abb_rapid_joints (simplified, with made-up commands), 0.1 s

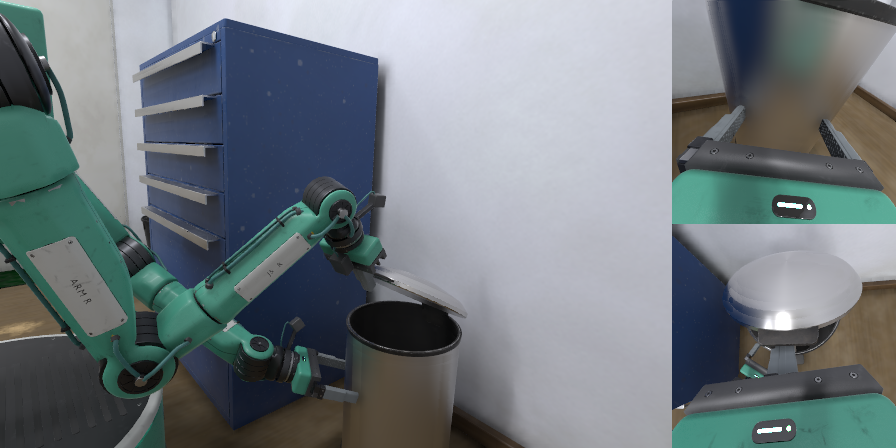R joints 19 -8 16 116 1 -99 157, 607 -294 459, 57 8 -82, 12 -99 -1, 0. L joints 31 -11 -76 46 116 29 105, 611 -239 218, 81 -49 -31, -52 -86 1, 110. Torso joints 212. Camera 100 -778 715, 64 74 -20, 76 -65 3
T_ROB_R: MoveAbsJ [18.8,-8.1,15.5,115.9,0.9,-99.3,157.3], v10, fine, tool0;
T_ROB_R: g_MoveTo 0.0;
T_ROB_L: MoveAbsJ [30.9,-10.9,-75.7,46.0,116.2,29.3,104.6], v10, fine, tool0;
T_ROB_L: g_MoveTo 110.0;
Set_torso [211.8];

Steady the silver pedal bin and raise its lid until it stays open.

T_ROB_R: MoveAbsJ [25.4,-7.4,15.1,113.4,0.0,-102.3,158.1], v300, fine, tool0;
T_ROB_L: MoveAbsJ [31.0,-11.1,-75.6,45.9,116.3,29.5,104.5], v10, fine, tool0;
